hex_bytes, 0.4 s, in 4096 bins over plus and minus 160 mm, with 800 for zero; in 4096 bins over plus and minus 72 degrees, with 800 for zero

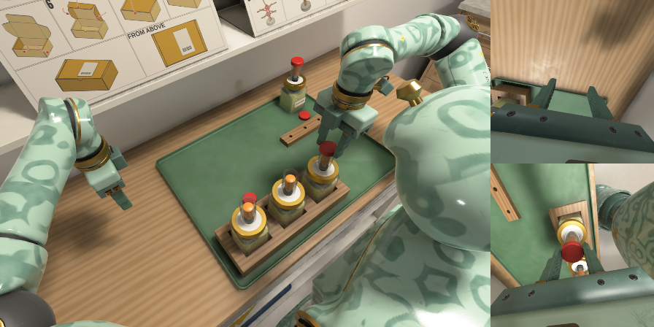R 174 446 391, -7 100 -6, 59 0 -81, 40. L -294 482 300, -1 100 -1, -59 0 81, 60. Base. Camera 662, -3 79 61, 100 4 0

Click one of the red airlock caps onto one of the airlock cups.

8117FF82F7FB8797FFBA5800800800800800800749800800800
